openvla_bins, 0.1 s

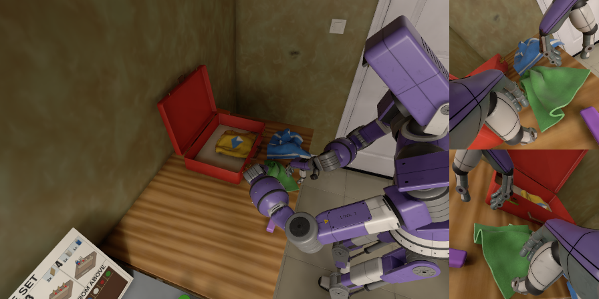R 316 128 1222, -3 69 72, -68 -55 49, 38, tips 15 20 124, 21 73 125, 4 73 125, -13 74 121. L 166 149 1193, 6 66 75, -27 73 -63, 38, tips 15 -20 125, 21 -73 125, 4 -73 125, -13 -74 122. Base. Camera 1009, -3 -74 -67

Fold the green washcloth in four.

128 129 130 129 134 133 101 128 128 128 128 128 128 128 128 128 128 128 128 130 128 133 128 130 129 101 128 128 128 128 128 128 128 128 128 128 128 128 128 128 128
